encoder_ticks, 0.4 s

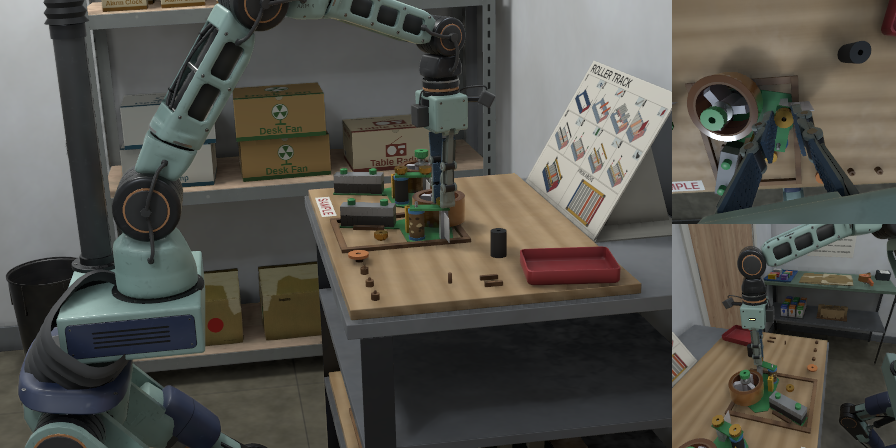R joints 1 26 21 86 -10 69 -169, 537 132 106, 1 0 -100, 19 -98 0, 23. Torso joints 218. Base. Camera 160 -1558 614, 10 95 -31, 99 -12 -5
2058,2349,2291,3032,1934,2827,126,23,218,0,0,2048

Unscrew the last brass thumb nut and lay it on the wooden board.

2261,2420,2603,3034,1758,2867,91,15,219,0,0,2048
